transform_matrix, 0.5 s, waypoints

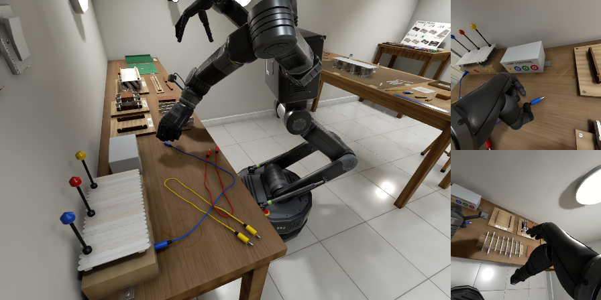R 431 70 322, 0 0 -100, 100 0 0, 96, tips 15 -12 123, 21 106 124, 4 106 125, -13 107 122, -28 104 102. L 528 315 36, 17 -14 -98, -63 -78 0, 8, tips 17 -31 106, 18 -64 108, 6 -44 74, -10 -41 66, -22 -39 59. Base. Camera 395 989 450, -8 -82 -57, -100 8 2
right matrix: -0.001 1.000 -0.002 0.431 1.000 0.001 -0.002 0.070 -0.002 -0.002 -1.000 0.322; gripper: 0.096; thumb: 0.015 -0.012 0.123; index: 0.021 0.106 0.124; middle: 0.004 0.106 0.125; ring: -0.013 0.107 0.122; little: -0.028 0.104 0.102
left matrix: 0.760 -0.627 0.170 0.528 -0.611 -0.779 -0.141 0.315 0.221 0.004 -0.975 0.036; gripper: 0.008; thumb: 0.017 -0.031 0.106; index: 0.018 -0.064 0.108; middle: 0.006 -0.044 0.074; ring: -0.010 -0.041 0.066; little: -0.022 -0.039 0.059
base: 0.000 0.000 0.000

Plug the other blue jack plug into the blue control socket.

right matrix: 0.000 1.000 -0.001 0.431 1.000 0.000 -0.002 0.070 -0.002 -0.001 -1.000 0.322
left matrix: 0.760 -0.626 0.177 0.535 -0.611 -0.780 -0.134 0.312 0.222 -0.006 -0.975 -0.006; index: 0.018 -0.064 0.107; little: -0.021 -0.039 0.059
